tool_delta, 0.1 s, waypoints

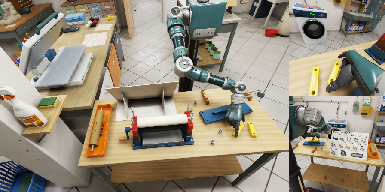R 463 762 461, 32 90 -28, -66 0 -75, 71, tips 15 -12 123, 15 106 124, 6 43 75, -10 40 66, -21 39 60. Base. Camera 1630, -7 71 70, 100 10 0

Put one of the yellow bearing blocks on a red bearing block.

R492500518500500500501t500500500i500500500m500500500r500500500l500500500 B500500500
